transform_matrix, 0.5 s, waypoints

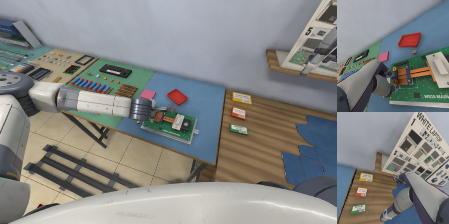R 410 -449 367, 0 0 -100, 62 -79 0, 96, tips 15 -12 123, 21 106 124, 4 106 125, -13 107 122, -28 104 102. L 477 41 60, 0 -1 -100, -100 6 0, 3, tips 15 -34 124, 16 -58 126, 7 -45 63, -10 -43 56, -22 -42 51. Base. Head -5 54. Camera 123 -6 574, 59 -5 -81, -9 -100 0
right matrix: 0.786 0.618 0.001 0.410 0.618 -0.786 0.001 -0.449 0.001 0.000 -1.000 0.367; gripper: 0.096; thumb: 0.015 -0.012 0.123; index: 0.021 0.106 0.124; middle: 0.004 0.106 0.125; ring: -0.013 0.107 0.122; little: -0.028 0.104 0.102
left matrix: -0.056 -0.998 -0.002 0.477 -0.998 0.056 -0.011 0.041 0.011 0.001 -1.000 0.060; gripper: 0.003; thumb: 0.015 -0.034 0.124; index: 0.016 -0.058 0.126; middle: 0.007 -0.045 0.063; ring: -0.010 -0.043 0.056; little: -0.022 -0.042 0.051
base: 0.000 0.000 0.000
head: -0.089 0.941

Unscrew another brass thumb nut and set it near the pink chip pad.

right matrix: 0.786 0.618 0.001 0.410 0.618 -0.786 0.001 -0.450 0.002 -0.001 -1.000 0.366
left matrix: 0.914 -0.406 0.002 0.476 -0.406 -0.914 -0.002 0.042 0.002 0.001 -1.000 0.059; gripper: 0.000; thumb: 0.017 -0.042 0.122; index: 0.017 -0.049 0.122; little: -0.021 -0.041 0.051
